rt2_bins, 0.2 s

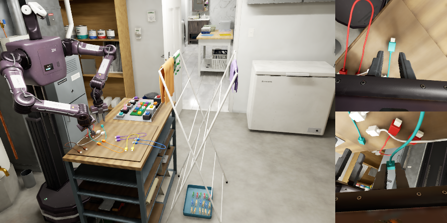R 339 -15 83, -50 62 -61, -50 -78 -38, 15. L 355 108 67, -3 3 -100, 64 76 0, 29. Base. Camera 1390 -1127 848, -35 83 -43, 93 37 -4

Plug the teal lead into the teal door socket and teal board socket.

0 128 128 128 128 128 128 255 128 129 123 134 135 123 188 128 128 128
